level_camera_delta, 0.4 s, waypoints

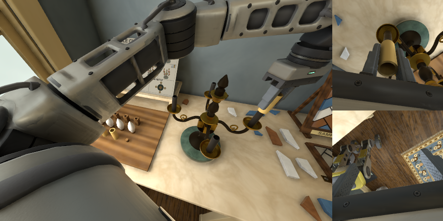R 439 70 -145, 0 100 0, 80 0 -60, 110. L 300 210 248, 0 100 1, -97 0 -23, 26. Base. Head 36 44. Camera 511, 0 69 72, 100 0 0

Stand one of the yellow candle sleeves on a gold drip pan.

R500500500 L500537501500500500494
